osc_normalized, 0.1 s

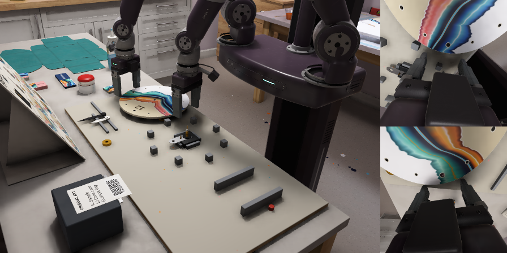R 402 -370 36, 1 0 -100, 95 30 1, 80. L 317 -109 51, 0 0 -100, -95 -30 0, 80. Base. Camera 862 685 562, -50 -70 -51, -83 56 3

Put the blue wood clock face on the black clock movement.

[-0.001, 0.003, 0.000, 0.000, 0.000, 0.000, -0.70, 0.003, -0.011, -0.030, 0.000, 0.000, 0.000, -0.70, 0.000, 0.000, 0.000]
